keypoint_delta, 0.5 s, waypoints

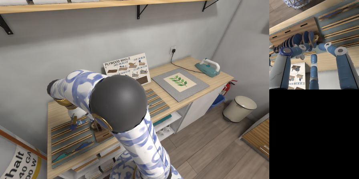R -254 521 333, 7 99 14, -93 2 37, 26, tips 0 -21 147, 19 10 146, -18 10 147. Base. Camera 732, 0 68 74, 100 0 0

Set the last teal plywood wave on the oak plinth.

R359584398504500468526499512i500500500m500500500
